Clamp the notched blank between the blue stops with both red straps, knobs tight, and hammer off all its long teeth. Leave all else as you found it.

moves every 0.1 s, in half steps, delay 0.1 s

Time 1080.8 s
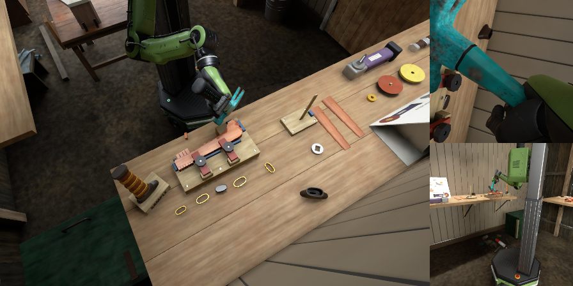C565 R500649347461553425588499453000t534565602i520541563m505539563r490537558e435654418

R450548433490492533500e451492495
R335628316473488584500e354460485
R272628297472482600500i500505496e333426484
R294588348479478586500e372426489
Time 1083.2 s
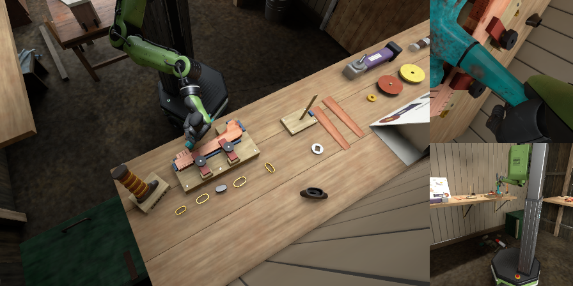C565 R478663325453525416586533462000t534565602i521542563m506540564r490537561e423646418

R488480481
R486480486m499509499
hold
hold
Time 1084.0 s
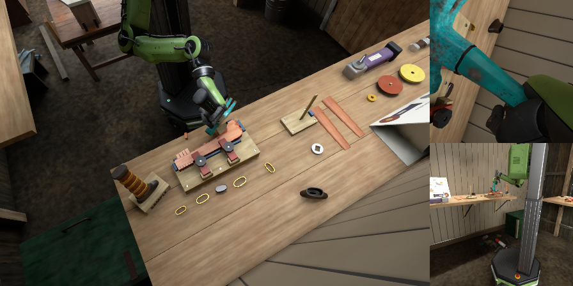C565 R500649343461553425589502455000t534565602i520541563m506539563r490537558e439652419

R534472540508502490500e533512502
R402596385485488558500e413488494
R303654306474480595500e342460489
R263632312472472598500r499506492e342434488
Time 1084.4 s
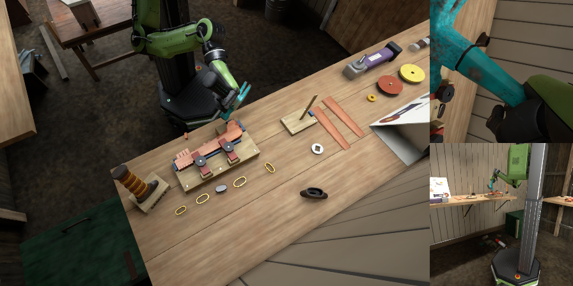C565 R488657332453538420588520458000t534565602i520541563m505539563r490537558e430648418

R346568396483478564500m500510500e405454493
R492512505503498510500i501505497r499505488e497510501
R491478484495496502500r500506490
R488484485
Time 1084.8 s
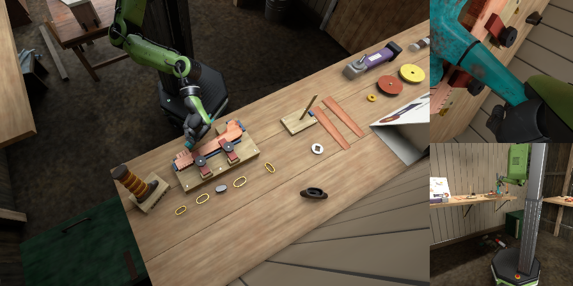C565 R478662324453527416587532461000t534565602i521542563m505540564r490537560e423645418

R489488490e491490497
Rr499506489e491498497
Ri500504496
R524480517504502489500
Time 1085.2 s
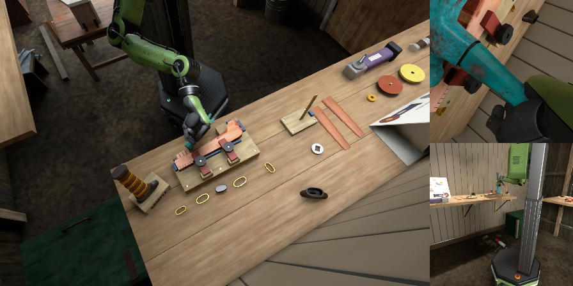C565 R478661324453527416587530461000t534565602i521542563m506540564r490537560e423644418

R598448575518512456500
R660410633528520429500e622550511
R681380673536520419500i499504496e657552513
R610424617e609536510
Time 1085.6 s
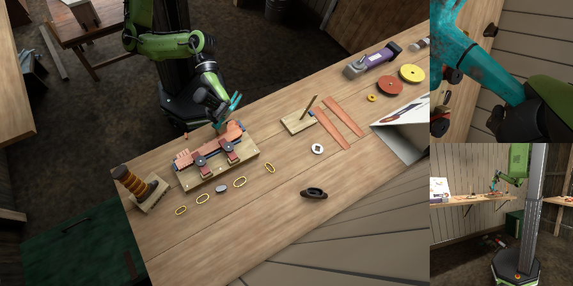C565 R503647347461558428588501453000t534565602i521542563m506540564r490537559e443651420

R476524468497494520500e482498498
R349626344479482575500e380476490
R272642309470474598500i500505496e341448486
R268606342475470591500e364438488
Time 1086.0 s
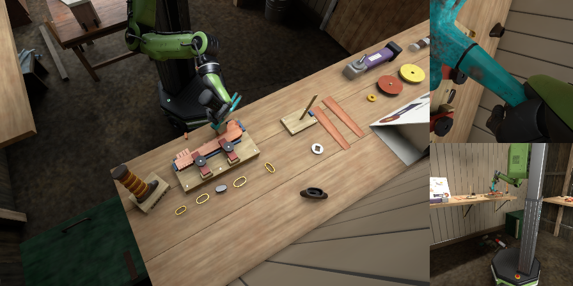C565 R481660326451533419587528459000t534565602i520542563m506540564r490537559e427645418

R404540443491484541500e446476497
R501490498498496499500m499509497r499506487
R489480483r499506490
Re491492497
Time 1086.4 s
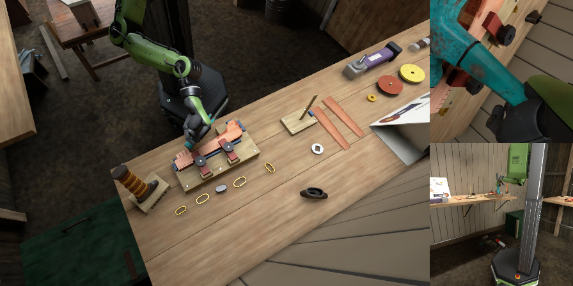C565 R478661324452528417587531461000t534565602i520542563m505540564r490537560e424643418

R489494496e495502496
R493496495498498506500r500506489e493510495
R490494492500498504500
R488496491
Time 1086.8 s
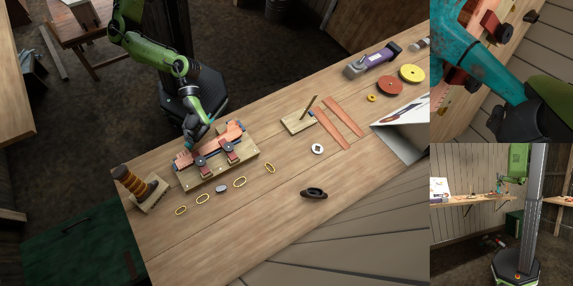C565 R478661324453529417587531461000t534565602i520542563m505540564r490537560e424641419

R497494501502498501500i500504496
R566478552513506477500
R643452615528516446500m500509498
R690418666539518429500
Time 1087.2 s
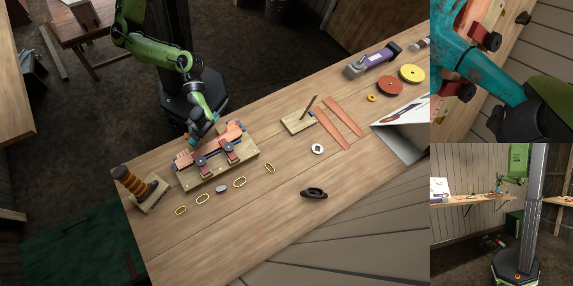C565 R490658334454544423589519458000t534565602i520541563m505539563r490537558e433646420

R674404670539514433500
R553468547513500488500
R407560387481484551500
R298614302466474587500
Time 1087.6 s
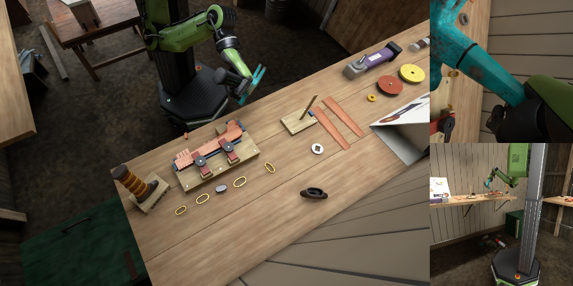C565 R502652344457553427589514457000t534565602i520541563m506539563r490537558e443649421

R258608308467468594500m500510500
R325564384480474567500r499506492
R476514491501496515500r499505488
R490482486496496500500r499506490
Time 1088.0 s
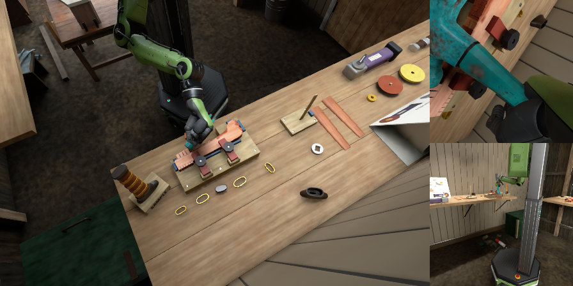C565 R479663324451529418585537463000t534565602i521542563m506540564r490537560e429644419

R488488487e487490495
R486490491m499510499e491498497
Re493512495
Re489510494
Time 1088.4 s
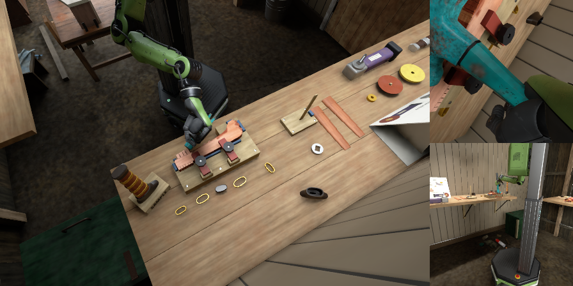C565 R479661323452529417586535463000t534565602i521542563m506540564r490537560e428641419

R488498491500496504500
Re492496499
R525478520506502489500r499506489
R604442577516512457500
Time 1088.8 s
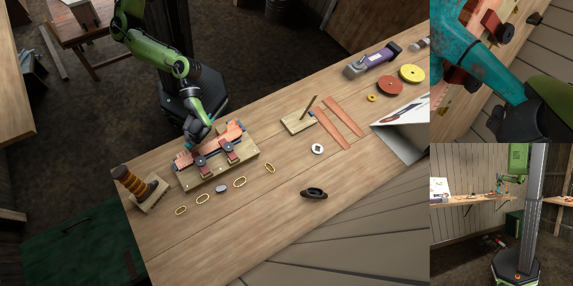C565 R480660324452532418586533462000t534565602i520542563m505540564r490537559e428639419

R668396628524518428500i501505496e600536511
R682366665530520417500e632540512
R613416616523512449500e593534508
R482530480498494516500m499510499e487506501
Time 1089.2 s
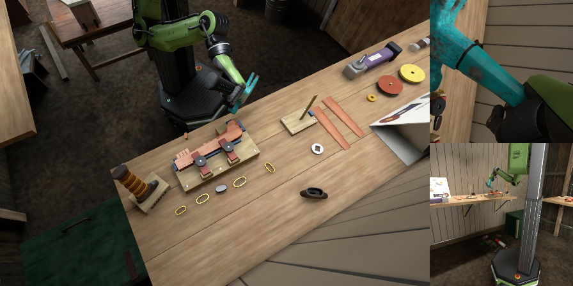C565 R510640350466563430589498454000t534565602i521542563m505540564r490537559e448644421

R363638364482478572500i500505496e400490495
R289654328474470593500e363466490
R269618346475466591500r499506491e376452488
R379554430486480548500e438478494
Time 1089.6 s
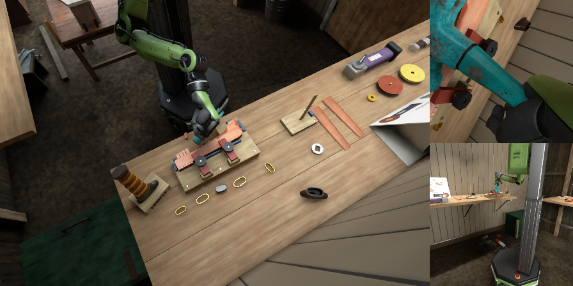C565 R477662321454528416586537466000t534565602i521542563m505540566r490537564e426637420

R506492507502498501500r499504487
R490480481496496500500i499504495m500509498r499506490e486486493
Re489498496
hold
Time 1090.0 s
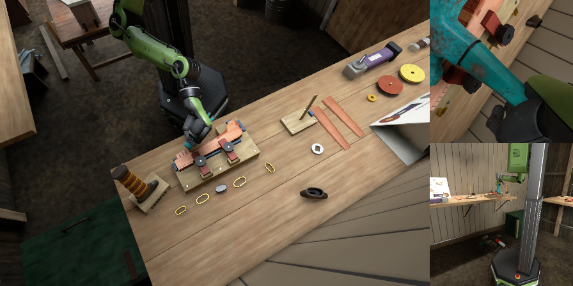C565 R479661323455530416587535465000t534565602i520542563m505540564r490537560e427637420

hold
R493478495498500506500i500504496e495502492
R496450499499504508500e501498485
R499416504498508512500e510490478
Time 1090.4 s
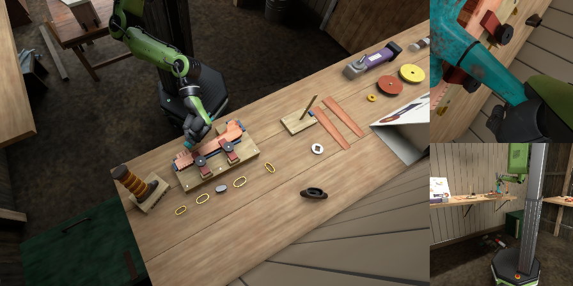C565 R478657323452528417585537463000t534565602i520542563m505539564r490537559e427637419

R505396515498510510500r500506491e517486476
R509390529501512509500e523486477
R505394532504514508500e525484477
R500414528504512506500e522490480
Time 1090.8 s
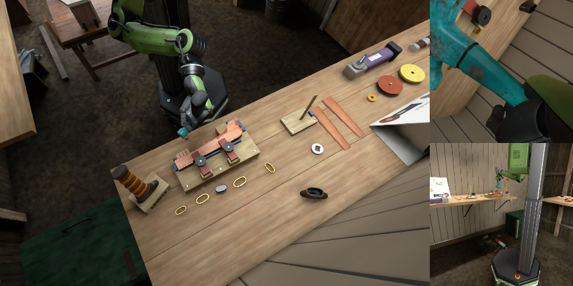C565 R478635327443522421579542455000t534565602i520541563m505539563r490537559e430632414

R498440523503508503500e517494487
R497468514504504501500e509500493
Re506502496
hold
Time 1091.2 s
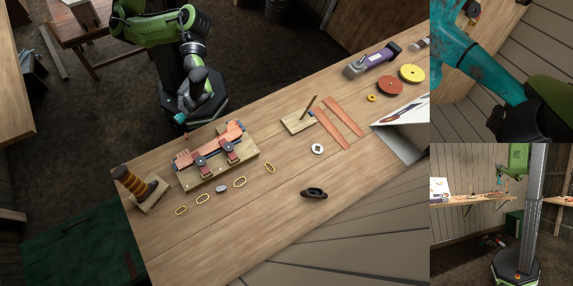C565 R477627330439521423576544452000t534565602i520542563m505539563r490537559e432630413

Ri500505496
Rm500510499
R506506502e510516497
R506520502e509528499
R506536502e506538500
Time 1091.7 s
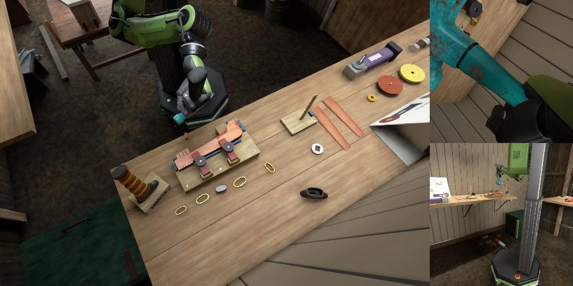C565 R476628330439521423576544452000t534565602i520542563m506539564r490537559e431630412

R506538502e506540500
R508532503e509540499
R508528503r499506492e510538497
R508528503e509538499
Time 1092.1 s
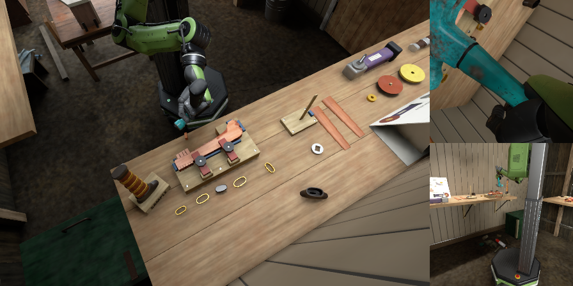C565 R476637330440521423576544452000t534565602i520542563m506539564r490537559e431638413

R508528503e509538499
R508530503e509538499
R508528503e510538497
R508528503e509538499
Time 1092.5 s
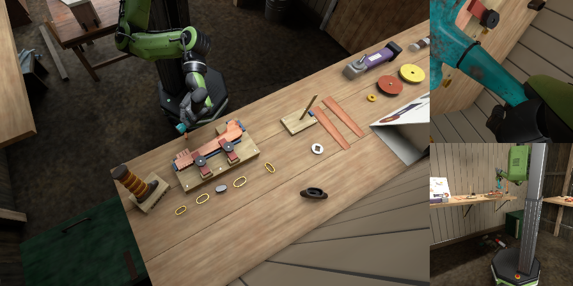C565 R476642330440521423576544452000t534565602i520542563m506539564r490537559e431643413

R508528503e509538499
R508528503e509538499
R508528503r500507492e510538497
R508528503e509538499
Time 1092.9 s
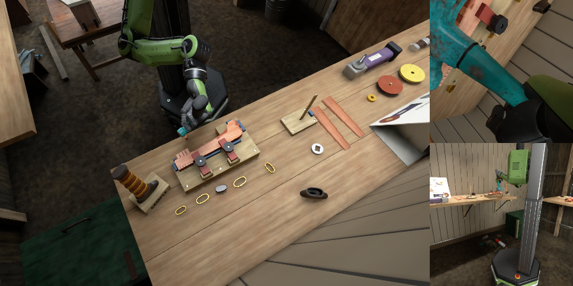C565 R476649330440521423576544452000t534565602i520542563m506539564r490537559e431649413

R508528503e510538497
R508526503e511538498
R506516502e515536495
Re512522496
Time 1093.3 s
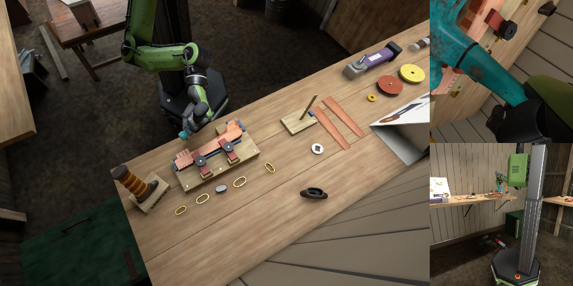C565 R476655330439521423576544452000t534565602i520542563m506540564r490537559e431657413

hold
Re506506500
Re509514499
Re515526495
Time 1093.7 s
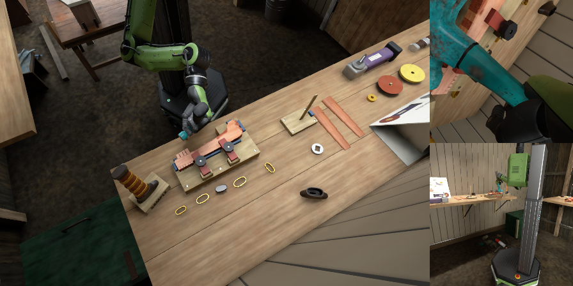C565 R476654330440521423576544452000t534565602i520542563m506540564r490537559e430656413

R506500500
hold
R531490516509502486500
R574478536521508467500e588520498
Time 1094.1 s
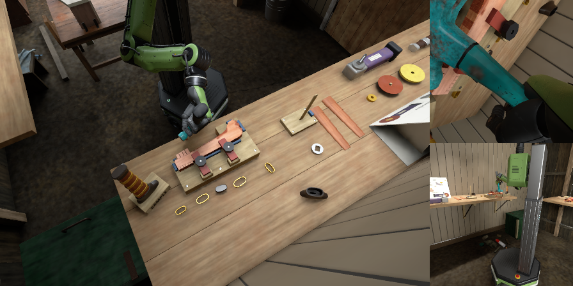C565 R477654330440524424577543452000t534565602i521542563m506540564r490537559e432655413

R614460555527510455500e634524494
R635446567532508452500r499507492
R639420575532502452500
R638404587532498454500i501505496e655460506
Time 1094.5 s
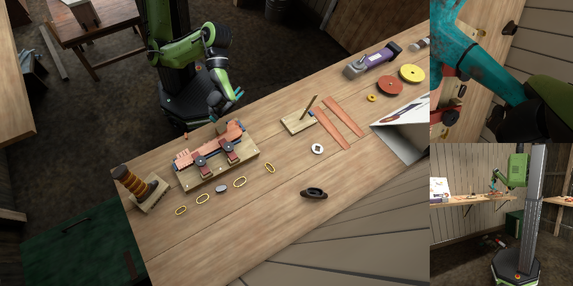C565 R499648341446552434584528453000t534565602i520542563m506540564r490537559e453658413

R576462530517488487500
R467586415496474545500
R356674325478466588500i500505496
R281690314471462602500
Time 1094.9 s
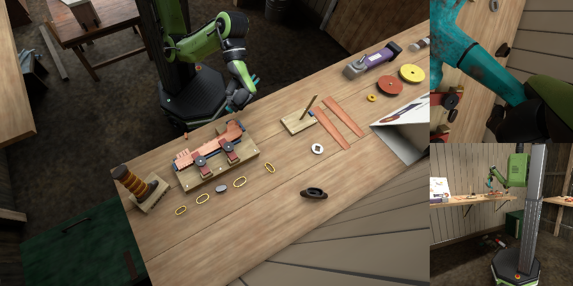C565 R499656331445543428582546465000t534565602i521542563m506540564r490537559e459657413

R312626373477468579500
R494500500498494506500
R498490493496496500500r499506490
hold
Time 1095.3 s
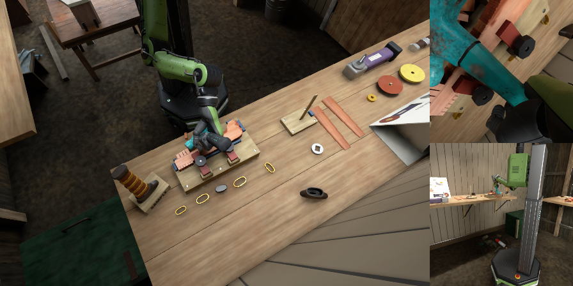C565 R484666321443526422573559467000t534565602i521542563m506540564r490537561e447659413

hold
Ri499504495r499506490
hold
R516484510503498492500
